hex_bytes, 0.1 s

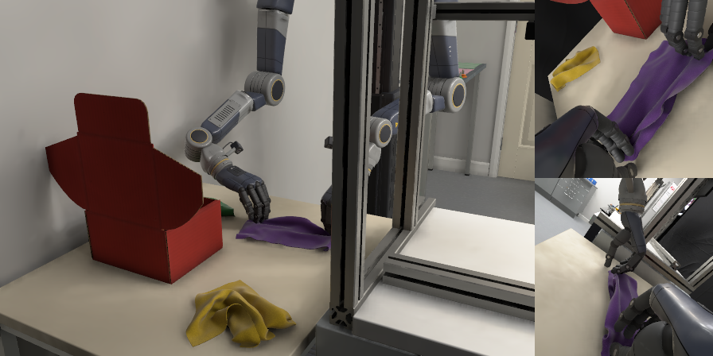R -34 528 1196, 27 94 -21, 73 -35 -58, 12, tips 15 33 124, 21 60 125, 4 61 125, -13 61 122, -28 63 109. L 145 532 1120, 3 100 3, 71 -4 70, 7, tips 15 -35 124, 21 -58 125, 4 -58 125, -13 -59 122, -28 -61 109. Base. Camera 549, -1 34 94, 100 3 0

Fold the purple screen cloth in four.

800800800800800800CCD8008008008008008008008008008008008008008008007CE81C803800800800E98800800800800800800800800800800800800800800800800800800
